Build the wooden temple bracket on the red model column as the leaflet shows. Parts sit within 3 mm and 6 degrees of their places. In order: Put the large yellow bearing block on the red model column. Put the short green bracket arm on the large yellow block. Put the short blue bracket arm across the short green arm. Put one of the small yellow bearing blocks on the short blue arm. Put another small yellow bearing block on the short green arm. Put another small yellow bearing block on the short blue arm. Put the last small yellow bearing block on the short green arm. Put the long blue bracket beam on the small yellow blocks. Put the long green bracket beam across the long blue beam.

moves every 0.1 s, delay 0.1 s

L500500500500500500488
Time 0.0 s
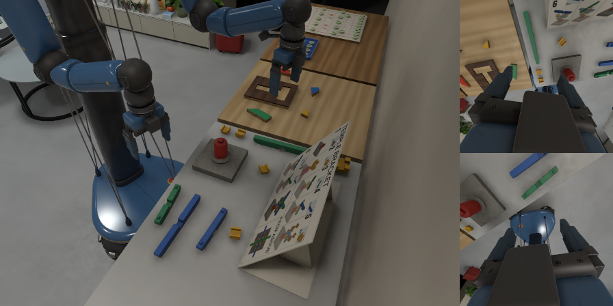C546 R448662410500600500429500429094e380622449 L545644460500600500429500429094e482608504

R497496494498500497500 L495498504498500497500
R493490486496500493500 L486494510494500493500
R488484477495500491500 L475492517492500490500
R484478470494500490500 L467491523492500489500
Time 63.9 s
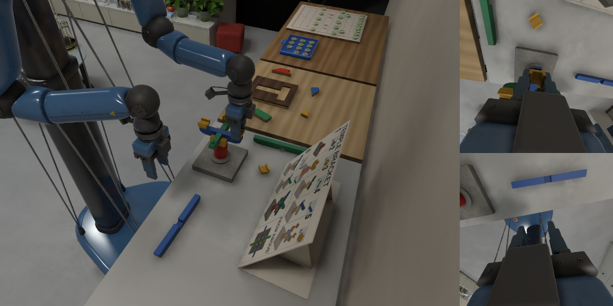C546 R453670397500600500460500409046e373612401 L510674438500600500459500409029e447614488

hold
hold
L500497500
L500487500
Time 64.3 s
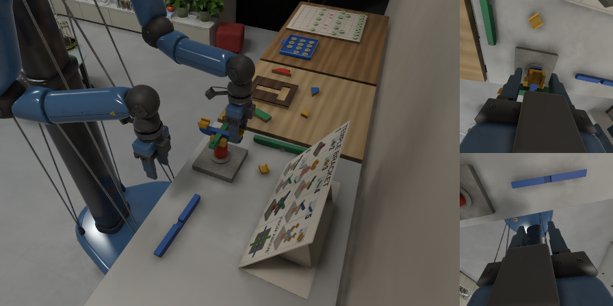C546 R453670397500600500460500409046e373612401 L510674437500600500459500409057e447614488

L500477500
L500474500
L500476500
L500481500
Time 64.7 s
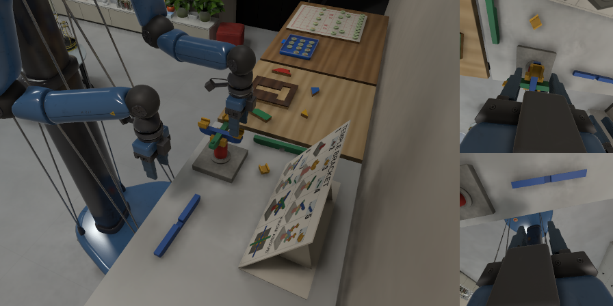C546 R453670397500600500460500409046e373612401 L510666437500600500459500409057e448614488

L500486500
L500492500
hold
hold
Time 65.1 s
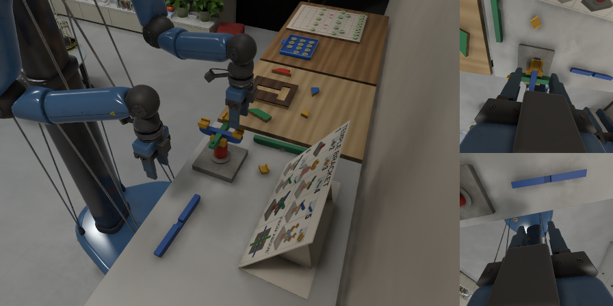C546 R453670397500600500460500409046e373612401 L510659437500600500459500409057e448614487

hold
B500500496
B502500485
B504500471
B505500458
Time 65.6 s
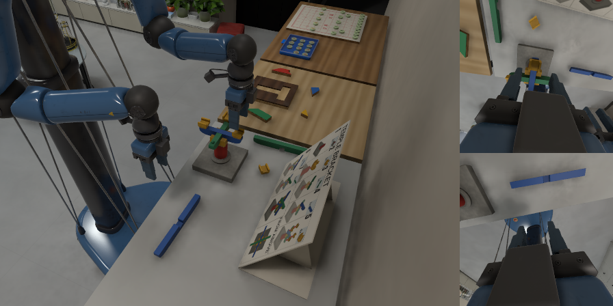C546 R452670396500600500458500409046e373612401 L509659435500600500457500410057e449613486

B506500447
B507500438
L499500500 B508500432
B508500429
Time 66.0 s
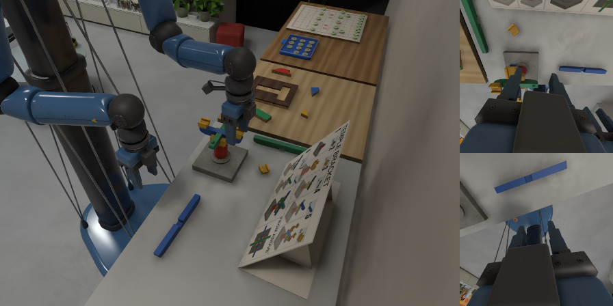C546 R445670387500600500444500417046e367612405 L508659417500600500444500417057e456613477

B508500429
B508500433
B507501439
B506501449
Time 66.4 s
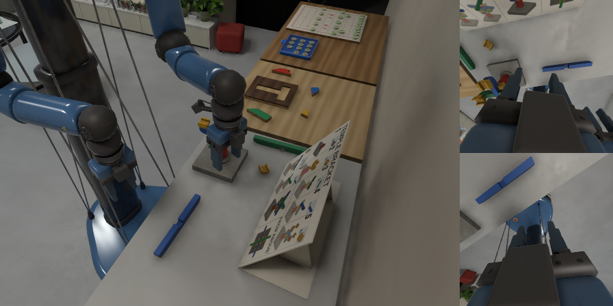C546 R432670377500600500427500431046e360612411 L500659393500600500427500432057e462614462

B505500460
B503500473
B501500487
hold
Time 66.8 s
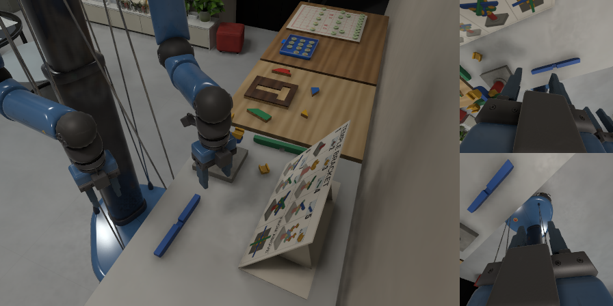C546 R424670372500600500419500441046e357612416 L493659380500600500419500441057e465614453

hold
hold
hold
hold
